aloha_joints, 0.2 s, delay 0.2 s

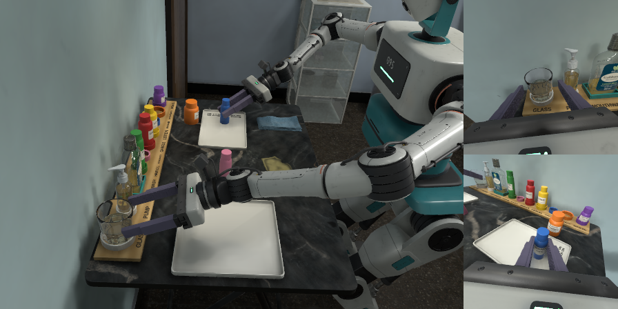R joints 69 71 -98 113 1 -21 -99, 572 -250 50, 81 36 -47, 40 -92 -1, 31. L joints 84 40 -113 70 0 -31 -72, 782 327 83, 94 6 -34, 6 -100 0, 91. Torso joints 266. Base. Camera 610 980 710, -5 -82 -56, -100 2 7
[1.462, 0.704, -1.966, 1.220, -0.007, -0.536, -1.248, 0.71, 1.205, 1.238, -1.717, 1.972, 0.017, -0.364, -1.733, 0.24, 0.266, 0.000, 0.000, 0.000]

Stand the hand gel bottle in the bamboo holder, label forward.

[1.514, 0.825, -1.980, 1.672, -0.027, -0.861, -1.263, 0.34, 1.194, 1.236, -1.711, 1.968, 0.003, -0.363, -1.723, 0.17, 0.270, 0.000, 0.000, 0.000]
